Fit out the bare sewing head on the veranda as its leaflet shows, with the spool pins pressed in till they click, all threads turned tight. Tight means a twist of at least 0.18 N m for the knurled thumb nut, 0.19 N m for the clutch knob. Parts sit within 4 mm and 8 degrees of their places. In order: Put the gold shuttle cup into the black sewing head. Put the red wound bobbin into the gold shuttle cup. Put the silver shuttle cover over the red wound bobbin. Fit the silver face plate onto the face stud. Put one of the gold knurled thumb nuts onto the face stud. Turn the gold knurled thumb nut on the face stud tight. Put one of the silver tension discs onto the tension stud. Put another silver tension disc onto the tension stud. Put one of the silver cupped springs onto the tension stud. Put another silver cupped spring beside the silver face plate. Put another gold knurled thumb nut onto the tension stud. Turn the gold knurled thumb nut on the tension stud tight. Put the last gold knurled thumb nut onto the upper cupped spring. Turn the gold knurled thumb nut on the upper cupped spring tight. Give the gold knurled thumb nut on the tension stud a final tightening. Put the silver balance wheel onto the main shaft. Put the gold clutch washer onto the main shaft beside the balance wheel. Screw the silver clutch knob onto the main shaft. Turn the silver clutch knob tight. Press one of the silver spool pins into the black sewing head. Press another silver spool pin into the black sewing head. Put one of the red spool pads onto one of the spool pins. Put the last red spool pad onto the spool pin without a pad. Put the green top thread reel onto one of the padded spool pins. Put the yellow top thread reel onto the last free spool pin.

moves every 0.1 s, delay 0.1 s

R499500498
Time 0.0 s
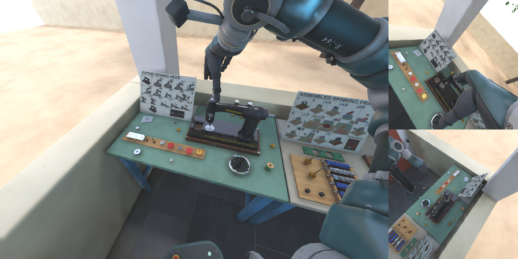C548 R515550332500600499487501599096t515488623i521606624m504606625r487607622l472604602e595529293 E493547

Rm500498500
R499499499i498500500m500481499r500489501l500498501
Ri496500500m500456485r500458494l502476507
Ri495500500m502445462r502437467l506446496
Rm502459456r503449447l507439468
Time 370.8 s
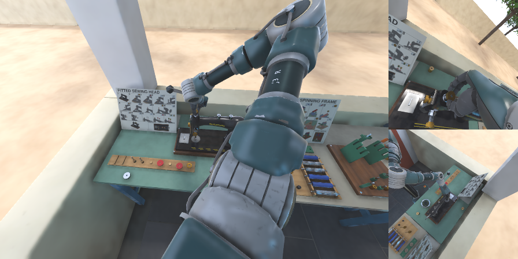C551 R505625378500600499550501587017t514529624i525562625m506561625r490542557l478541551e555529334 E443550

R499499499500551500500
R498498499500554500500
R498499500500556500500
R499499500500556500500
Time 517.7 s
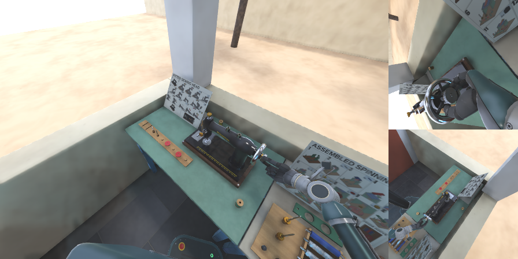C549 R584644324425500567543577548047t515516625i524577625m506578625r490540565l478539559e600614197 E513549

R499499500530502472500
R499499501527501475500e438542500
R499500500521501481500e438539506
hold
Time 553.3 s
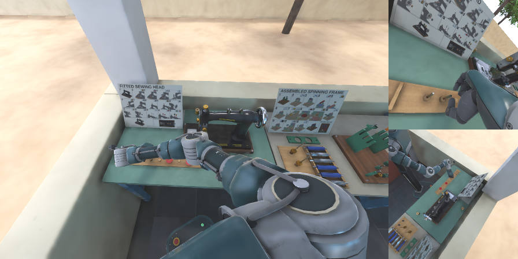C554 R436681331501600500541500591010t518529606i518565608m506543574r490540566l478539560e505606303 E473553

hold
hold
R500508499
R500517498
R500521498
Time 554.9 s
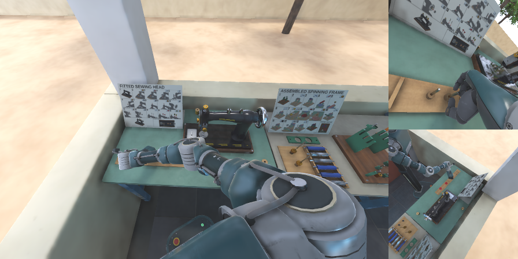C554 R436689331500600500541500591010t518529606i518565608m506543574r490540566l478539560e503609299 E473553

Rt500505500i500495500
R500500499
R500501499
Ri501495500
Rt500501500i501495500
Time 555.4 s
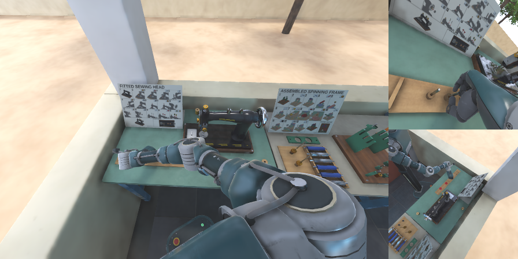C554 R436689331500600500541500591003t518534606i518561608m506543574r490540566l478539560e503609299 E473553

Rt500501500i501495500
Rt500502500i500495500
Rt500503500i500495500
Rt500503500
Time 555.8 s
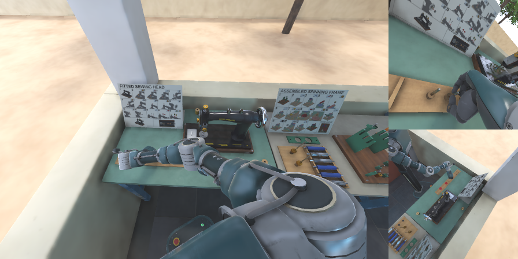C554 R436689331501600500541500591000t518535606i519555608m506543574r490540566l478539560e503609299 E473553

Rt500500499i500499499
Rt501503498i501497497m500500498r500500498l501500498
Rt501504497i501495496m500500497r500500497
Rm500500497l501500497
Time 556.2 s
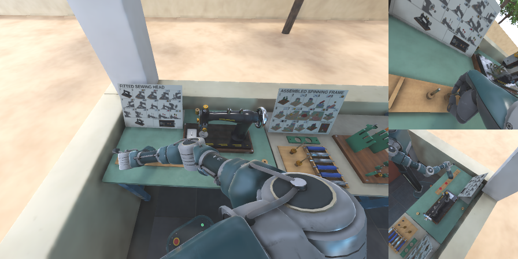C554 R436689331500600500541500591000t518536606i519553608m506543573r490540565l479539559e503609299 E473553

Rt500505498i501495498m500500497r500500497
R500493498m500500497r500500497l501500497
R500481498m500500497r500500497
R504469500500499500500m500500497r500500497l500500498e513490518
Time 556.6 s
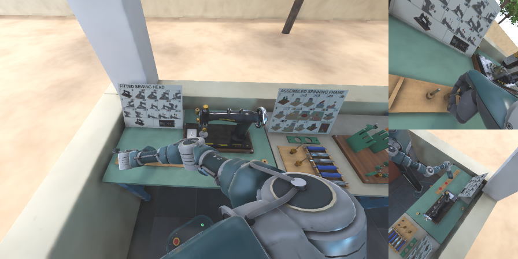C554 R436688331500600500541500591000t518536606i519553608m506544569r490540561l479539556e504608300 E473553

R512462503500497500500m500500497r500500497l500500498e523488524
R523460507501495500500e534487528
R533460509501492500500t501505498i501494497m500500497r500501498l500501498e544486528
R540461511501491500500e551483527
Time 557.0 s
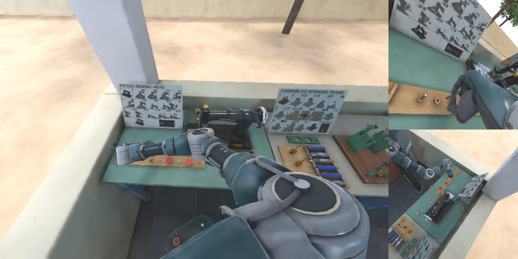C554 R441674332500600501538499593000t517537606i519553608m506544566r490540559l479539553e513605308 E473553

R543463512500490500500e553481524
R544465512500489499500m500501498r499501499l500501499e554479520
R545467512501489499500e555477516
R545468513501489500500e557475511
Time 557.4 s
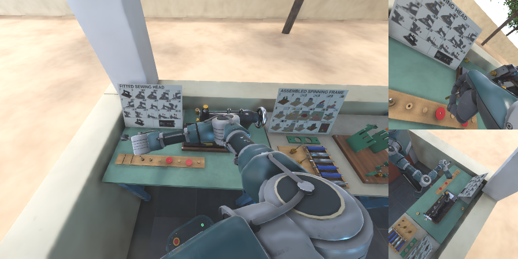C554 R458659337500600502524498597000t518536606i520553608m506544564r490541557l479540552e535597318 E473553

R546469513501489500500m500501500r500501499l500501499e558474506
R547469514501489500500e558472501
R547470514501489499500e558470496
R547471515501489499500e559470490
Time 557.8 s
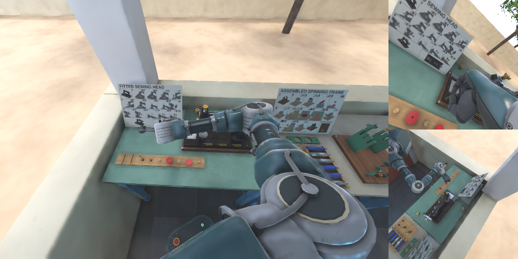C554 R480645344499600504506496600000t518536606i520553608m506545563r490542556l478542551e565583320 E473553

R546472515501489500500e557469485
R547473516501489500500e557468479
R548473517501489500500e553468474
R548475518501489500500
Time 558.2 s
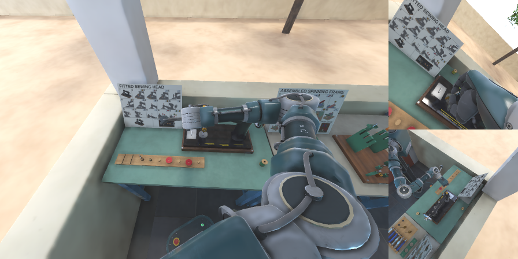C554 R497635351499600505492495600000t518536606i520553608m506545563r490542556l478542551e582573315 E473553

R548475518501489500500
R548476519501489500500
R548477520501489500500
R548479520501489500500
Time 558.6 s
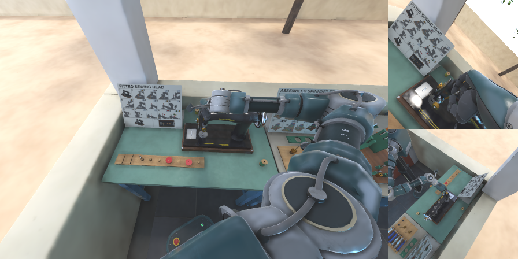C554 R519623360498600506474494596000t518536606i520553608m506545563r490542556l478542551e604559299 E473553

R549480520501488500500
R548485519501489500500
R544492518501490500500
R533500514501492500500
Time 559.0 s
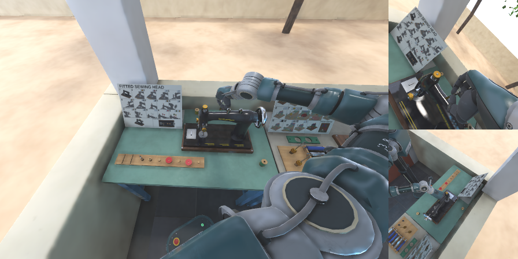C554 R537617368497600506461493592000t518536606i520553608m506545563r490542556l478542551e610554289 E473553

R520507508501495500500
R509509502
R502505499
hold
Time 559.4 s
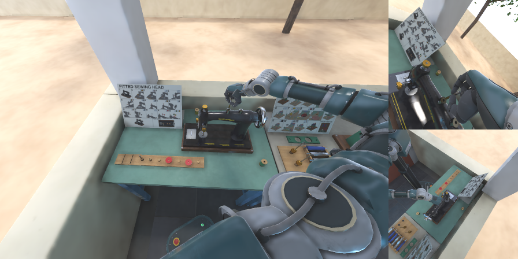C554 R547619373496600507454492588000t518536606i520553608m506545563r490542556l478542551e612553286 E473553

R499500498
hold
R499501498501500499500
R499504496503500498500
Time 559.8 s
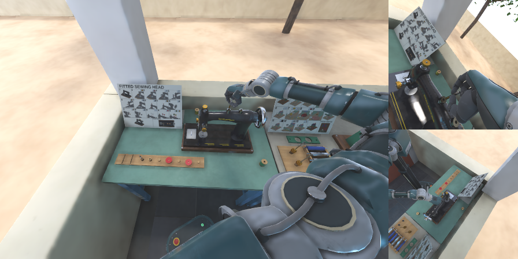C554 R547620373497600507454492588000t518536606i520553608m506545563r490542556l478542551e612553286 E473553

R498506496503500498500
R499506497
R499504498
R500504498
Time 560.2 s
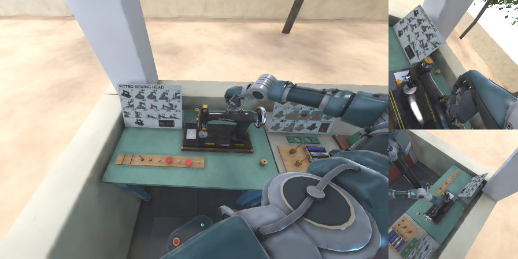C554 R547622372498600510454491588000t518536606i520553608m506545563r490542556l478542551e612553286 E473553

R499503498
hold
hold
hold
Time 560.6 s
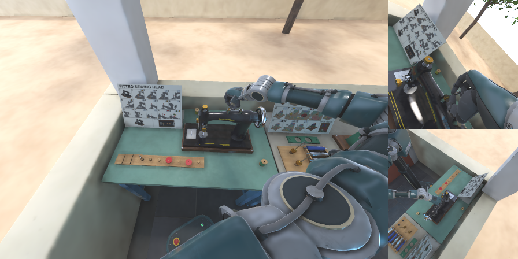C554 R547623372499599510454491588000t518537606i520553608m506545563r490542556l478542551e612553286 E473553

Rt502509496i501491494r500501500l500500501
R500502499t502513494i502488492
R500504499t502513493
R499506498i501487491l501500500
R499508498
